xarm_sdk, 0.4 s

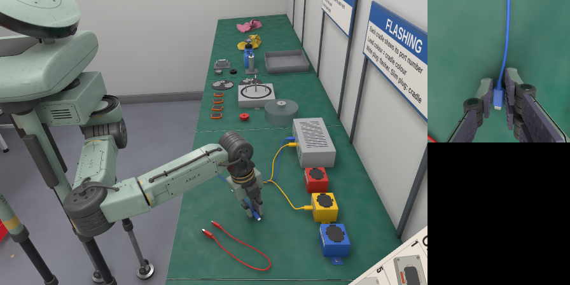R 679 -183 821, 16 9 -98, 85 49 18, 14. Base. Camera 653 -841 1525, -8 82 -57, 99 4 -9
arm.set_servo_cartesian([679.4, -183.5, 820.7, 169.5, 0.0, 119.7])
arm.set_gripper_position(100)
base.move(0.0, 0.0, 0.0)

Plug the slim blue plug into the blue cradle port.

arm.set_servo_cartesian([685.8, -179.9, 819.4, 179.7, 0.0, 120.0])
arm.set_gripper_position(65)
